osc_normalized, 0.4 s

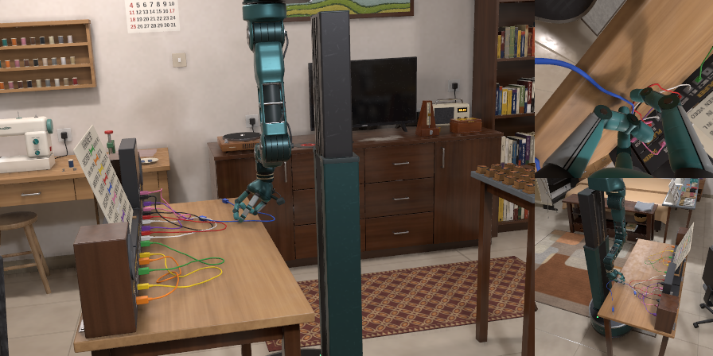R 187 -155 16, 60 29 -74, 67 31 67, 29, tips 0 29 107, 17 10 152, -17 10 153. Base. Camera 184 1848 628, -4 -97 -23, -100 6 -5

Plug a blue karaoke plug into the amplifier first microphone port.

[0.009, 0.005, -0.014, 0.000, 0.000, 0.000, 0.61, 0.000, 0.000, 0.000, 0.000, 0.000, 0.000, 0.000, 0.000, 0.000, 0.000, 0.000, 0.000]
